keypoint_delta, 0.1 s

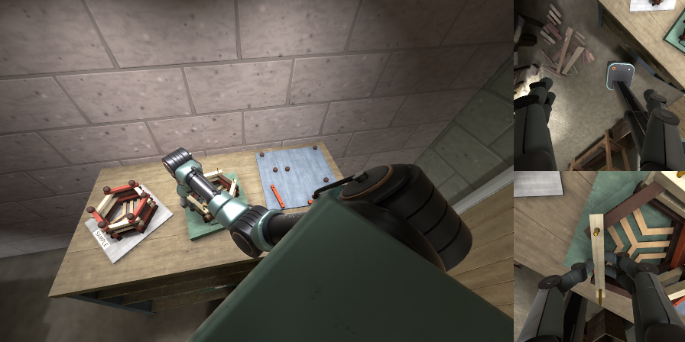R -239 687 413, 0 100 0, 62 0 78, 11, tips 0 -15 145, 12 13 147, -12 13 146. L -480 242 -95, 0 100 0, 71 0 71, 126, tips 0 75 145, 12 -74 147, -12 -74 147. Base. Head -45 50. Camera 1683, 0 77 64, 100 0 0

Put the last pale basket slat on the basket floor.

R500502500497501496503501504t500497500i500503500m500503500 L500500500 B500500500 E501500
